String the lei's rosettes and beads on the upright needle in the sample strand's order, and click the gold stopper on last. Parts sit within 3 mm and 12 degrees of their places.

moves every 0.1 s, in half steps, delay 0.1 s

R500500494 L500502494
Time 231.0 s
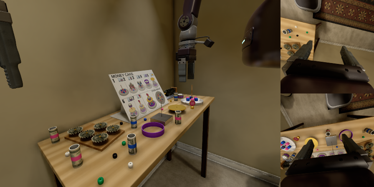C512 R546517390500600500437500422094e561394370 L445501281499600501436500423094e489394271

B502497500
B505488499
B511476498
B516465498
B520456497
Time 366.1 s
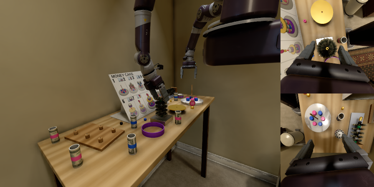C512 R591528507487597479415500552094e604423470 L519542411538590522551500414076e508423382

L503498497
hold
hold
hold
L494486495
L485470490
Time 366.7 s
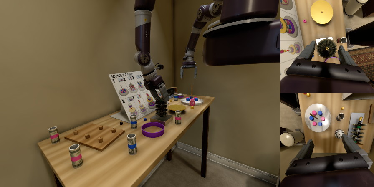C512 R591528507487597479415500552094e604423470 L519542411537590522551500414076e508423382

L472450484500494500500
L456442481500486500500
L431458479500480500500
L410480482500476500500
L397500486500474500500
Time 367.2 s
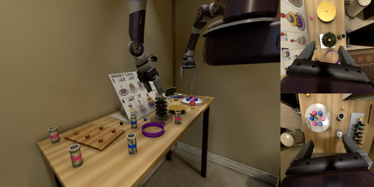C512 R591528507487597479415500552094e604423470 L509531407535590526559500419076e505414374

L395516488500474500500
L397526489500472500500
L400530489499472502500
L400536489499472502500
L407544489499474502500
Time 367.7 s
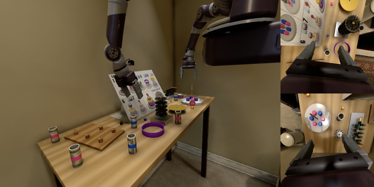C512 R591528507487597480415500552094e604423470 L482535404529590533577500436076e491421367

L418556491500474503500
L437562494502476501500
L460560495502480501500
L479550498500484503500
L488536498500490503500
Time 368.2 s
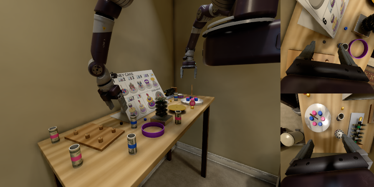C512 R591528507487597480415500552094e604423470 L463550402521590539589499454076e482438363

L496524499500494503500
L498512499502496501500
hold
hold
hold
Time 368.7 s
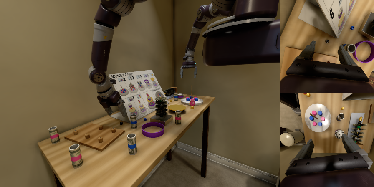C512 R591528507487597480415500552094e604423470 L461556403518590540591500459076e481443363

hold
hold
hold
L503498500
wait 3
L505508507500500500460
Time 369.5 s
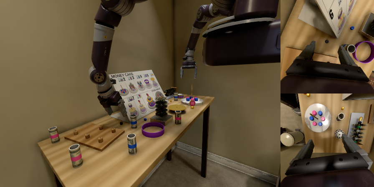C512 R591528507487597480415500552094e604423470 L461556403518590540591500459076e481443363

L510520516500500500460
L515534526500500500460
L515544531500500500483
L512546523
L507542511
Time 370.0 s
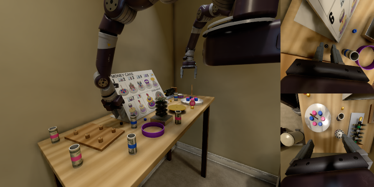C512 R591528507487597480415500552094e604423470 L464563408518590539591499459026e482450367

L503532503
L500520500
L498508499
hold
hold
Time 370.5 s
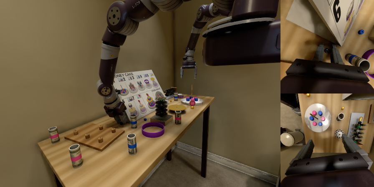C512 R591528507487597480415500552094e604423470 L465571410518590540591500459026e483458369

hold
hold
L500498497500500500486
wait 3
L501498498500500500497
hold
hold
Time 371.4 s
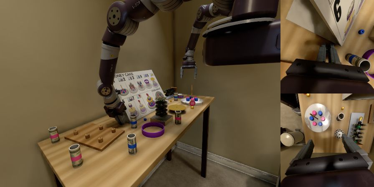C512 R591528507487597480415500552094e604423470 L465570410518590539591500459014e483458369

L500482494
L496464489
L494440485500508500500
L500420482500516500500
L520406483500522500500
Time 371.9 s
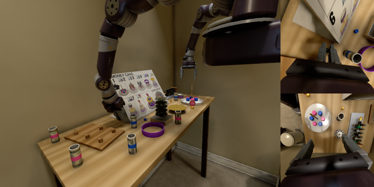C512 R591528507487597479415500552094e604423470 L464561408519590539590500455014e482451368

L544408488501524498500
L569416493500526497500
L583426497500528497500
L595436499498528499500
L598444502500528497500
